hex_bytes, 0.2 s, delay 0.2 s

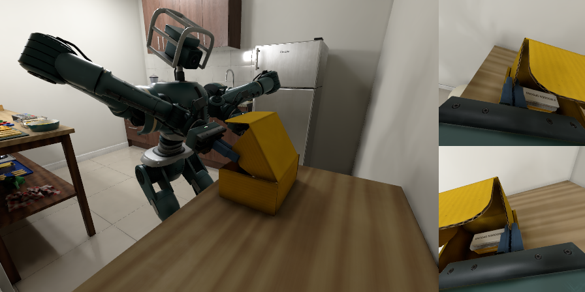R 40 187 454, 77 38 -51, -55 1 -83, 2. L 152 181 607, 79 39 -48, -51 -2 -86, 2. Base. Camera 313, 0 33 94, 100 0 0

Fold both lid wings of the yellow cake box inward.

800800800800800800FFA8017F3803800800800BEC800800800
